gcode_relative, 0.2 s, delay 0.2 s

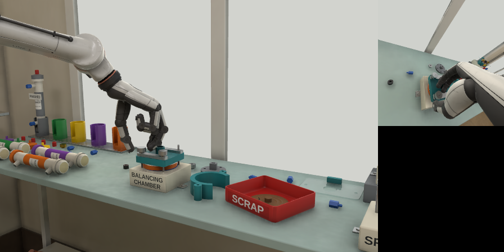R 509 -312 118, 1 0 -100, 73 -69 1, 37, tips 20 36 176, 34 97 178, 9 92 177, -14 57 87, -31 56 79. Camera -391 -882 375, 89 41 -19, 42 -91 -1

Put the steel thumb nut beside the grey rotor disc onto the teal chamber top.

G91 G1 X28.9 Y-12.7 Z11.3 A0.1 B0.1 C5.5 S37.9
M100 (middle) 0.0 -2.4 -0.2
M100 (ring) 0.1 -0.2 1.6
M100 (little) 0.0 0.0 1.5
